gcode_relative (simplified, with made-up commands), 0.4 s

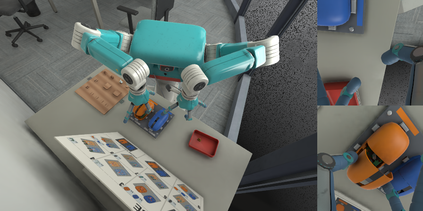R 507 -56 66, 0 -1 -100, 46 89 -1, 51, tips 0 -32 123, 89 0 114, 0 33 123, -92 0 112. L 485 134 56, -1 0 -100, -92 -39 1, 43, tips 0 28 111, 96 0 108, 0 -28 111, -96 0 109. Base. Camera 844 75 644, -53 -8 -84, -18 98 2

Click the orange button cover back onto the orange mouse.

T1 G91 G1 X0.9 Y1.9 Z-0.7 A0.2 B0.1 C0.5 S36.4
T2 G91 G1 X0.2 Y1.9 Z0.0 A0.2 B-0.2 C-0.3 S42.9
